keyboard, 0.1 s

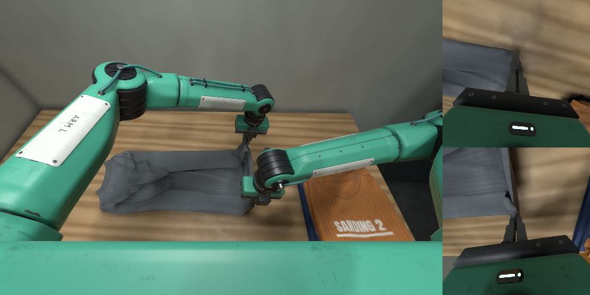R 103 600 222, -9 100 1, 100 9 0, 4. L 96 602 457, -10 100 0, 100 10 0, 4. Base. Head 0 54. Camera 1510, 0 82 58, 100 0 0

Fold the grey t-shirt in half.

R> a10 r9 l1 x4 L> a10 r8 l1 x4
